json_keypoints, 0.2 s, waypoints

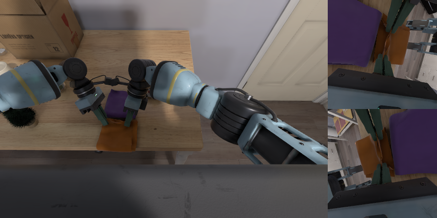R 437 135 798, -47 34 -82, 87 0 -50, 3. L 443 221 796, -47 -34 -82, -87 0 50, 3. Base. Head 0 58. Camera 164 0 1336, 52 0 -85, 0 -100 0
{"right": {"points": [494.1, 94.7, 896.0, 427.4, 134.9, 803.9, 447.5, 134.9, 792.3]}, "left": {"points": [498.8, 261.9, 894.2, 432.9, 221.0, 801.9, 452.6, 220.9, 790.6]}, "base": [0.0, 0.0, 0.000], "head": [-0.001, 1.018]}

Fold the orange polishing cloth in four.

{"right": {"points": [495.8, 93.8, 896.3, 430.7, 133.6, 803.3, 448.0, 133.5, 793.2]}, "left": {"points": [499.6, 261.6, 894.6, 435.1, 220.8, 801.5, 452.4, 220.8, 791.6]}, "base": [0.0, 0.4, 0.000]}
